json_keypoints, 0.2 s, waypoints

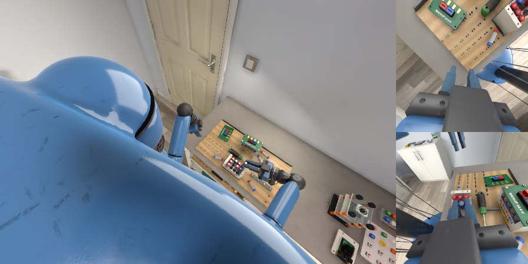R 411 -34 136, -15 90 -42, 99 16 0, 17. L 378 294 156, 20 -25 -95, -79 -61 0, 30. Base. Camera 79 43 874, 36 32 -88, 66 -75 0
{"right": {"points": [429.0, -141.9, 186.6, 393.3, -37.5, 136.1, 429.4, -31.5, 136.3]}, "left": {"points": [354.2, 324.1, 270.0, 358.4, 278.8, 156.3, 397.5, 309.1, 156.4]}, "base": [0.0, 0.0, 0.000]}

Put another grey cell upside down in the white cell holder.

{"right": {"points": [429.7, -141.5, 167.0, 402.6, -35.7, 116.2, 422.3, -32.5, 116.4]}, "left": {"points": [355.0, 324.5, 270.7, 359.2, 279.2, 156.9, 398.3, 309.6, 157.0]}, "base": [-0.3, -0.2, 0.000]}
